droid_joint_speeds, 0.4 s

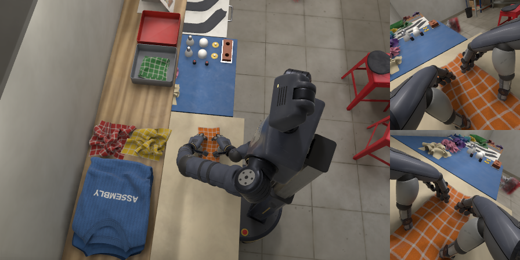R joints -18 -1 -38 76 -63 -62 129, 301 -76 19, 29 13 -95, 56 -83 6, 90, tips 15 -6 124, 21 99 126, 4 99 125, -12 100 122, -28 100 105. L joints 54 -1 -143 45 22 25 69, 364 -49 19, -29 -12 -95, -21 97 -6, 90, tips 15 6 124, 21 -99 125, 4 -99 125, -12 -100 122, -27 -97 106. Torso joints 931. Base. Camera 143 566 1784, 16 -36 -92, -90 -44 1

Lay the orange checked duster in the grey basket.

[0.03, -0.01, 0.00, -0.08, -0.01, 0.02, 0.04, 0.09, 0.000, 0.009, 0.002, 0.000, -0.005, 0.000, 0.000, -0.003, 0.000, -0.002, -0.015, 0.001, 0.000, -0.013, 0.005, -0.09, 0.00, 0.08, -0.14, -0.19, 0.06, 0.11, 0.09, 0.000, -0.011, 0.002, 0.000, 0.005, 0.000, 0.000, 0.003, 0.000, 0.001, 0.018, 0.000, -0.001, 0.011, 0.006, 0.002, 0.000, 0.000, 0.000]
